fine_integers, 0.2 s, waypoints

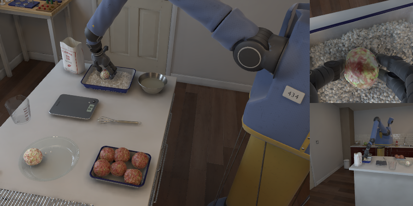R 10 -1046 948, -36 -4 -93, -9 100 -1, 51, tips 0 -37 177, 15 35 178, -15 38 178. Base. Camera 1088 -60 1890, -67 -40 -62, -55 83 6
965,-104648,94818,1245,-27637,334,5134,0,-3730,17662,1517,3522,17813,-1517,3788,17818,0,0,0

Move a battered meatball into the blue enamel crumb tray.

440,-103993,94904,938,-29353,136,3662,0,-3183,17551,1517,3305,17756,-1517,3391,17751,3,-3,2
